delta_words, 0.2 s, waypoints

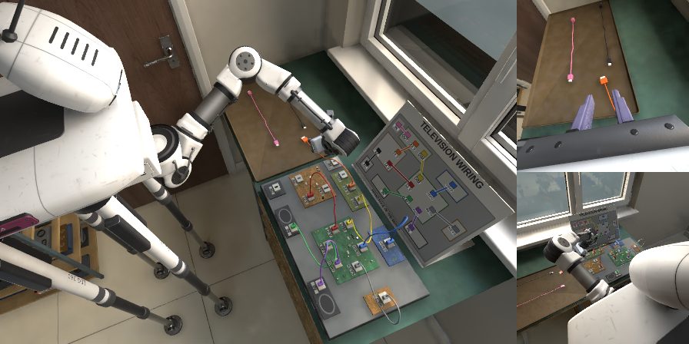R 111 897 712, -28 71 65, 92 -1 40, 33. Base. Camera 1006, -9 83 54, 99 11 0

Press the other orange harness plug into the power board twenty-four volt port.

R left 13 down 26 away 21 ccw 1 B500500500
